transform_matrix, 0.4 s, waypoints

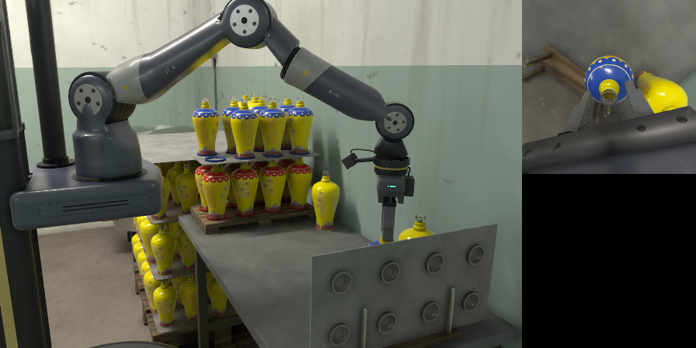R 573 -342 178, 0 0 -100, 56 83 -1, 48. Base. Camera 25 -1059 504, 35 91 -23, 93 -36 -1
matrix: -0.832 0.555 -0.003 0.573 0.555 0.832 -0.004 -0.342 0.000 -0.005 -1.000 0.178; gripper: 0.048
base: 0.000 0.000 0.000

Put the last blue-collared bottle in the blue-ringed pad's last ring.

matrix: -0.832 0.555 -0.002 0.573 0.555 0.832 -0.005 -0.342 -0.001 -0.005 -1.000 0.178; gripper: 0.008
base: 0.000 0.001 -0.001
